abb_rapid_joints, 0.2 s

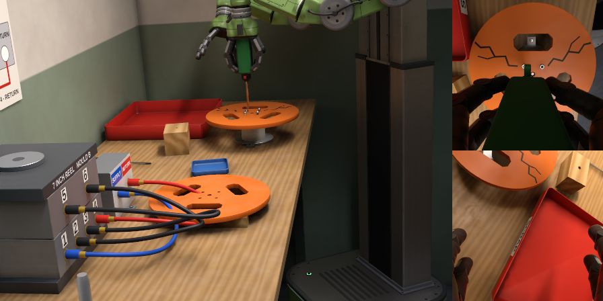R joints 53 -44 74 81 145 162 67, 340 -319 213, 32 47 -82, 94 -3 34, 126, tips 18 -74 147, 18 74 147, -18 74 147, -18 -74 147. L joints -43 -27 84 57 65 -153 76, 354 -63 226, -1 0 -100, -85 53 1, 35, tips 19 25 146, 18 -26 146, -18 -25 146, -18 24 146. Torso joints 809. Base. Camera 1109 1875 617, -31 -90 -30, -93 35 -7
T_ROB_R: MoveAbsJ [53.0,-43.8,74.1,80.5,145.1,161.6,67.3], vmax, fine, tool0;
T_ROB_R: g_MoveTo 126.1;
T_ROB_R: Set_thumb [18.4,-73.8,146.7];
T_ROB_R: Set_index [18.4,73.6,146.7];
T_ROB_R: Set_middle [-18.4,73.6,146.7];
T_ROB_R: Set_ring [-18.4,-73.7,146.7];
T_ROB_L: MoveAbsJ [-43.2,-26.8,84.4,56.7,65.0,-152.9,75.9], vmax, fine, tool0;
T_ROB_L: g_MoveTo 34.8;
T_ROB_L: Set_thumb [18.6,24.7,146.0];
T_ROB_L: Set_index [18.4,-26.1,145.9];
T_ROB_L: Set_middle [-18.4,-25.2,145.9];
T_ROB_L: Set_ring [-18.4,23.8,145.8];
Set_torso [808.8];
Set_base [0.0,0.0,0.0];

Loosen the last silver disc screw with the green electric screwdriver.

T_ROB_R: MoveAbsJ [53.1,-44.1,74.2,80.6,145.1,161.7,67.1], vmax, fine, tool0;
T_ROB_L: MoveAbsJ [-43.2,-25.9,83.7,56.6,64.6,-152.4,75.4], vmax, fine, tool0;
T_ROB_L: g_MoveTo 20.1;
T_ROB_L: Set_thumb [17.9,-11.1,128.1];
T_ROB_L: Set_index [18.4,22.7,117.1];
T_ROB_L: Set_middle [-18.4,23.2,117.2];
T_ROB_L: Set_ring [-18.4,-22.7,118.0];
Set_base [0.0,0.3,0.0];
